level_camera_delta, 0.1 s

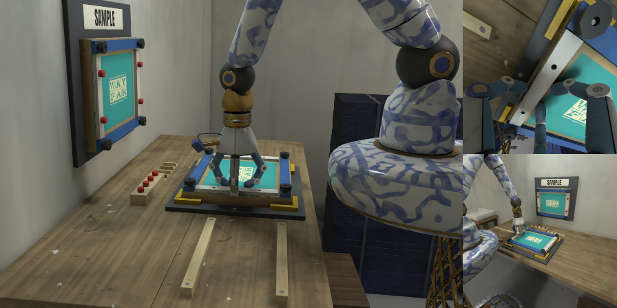R 22 345 943, 3 100 3, 10 -3 99, 39, tips 0 -30 132, 22 14 132, -22 14 132. Base. Camera 384, 1 27 96, 100 -3 0

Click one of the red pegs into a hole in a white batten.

R496485500500500500489t500509500i496497500m502497501 B500500500
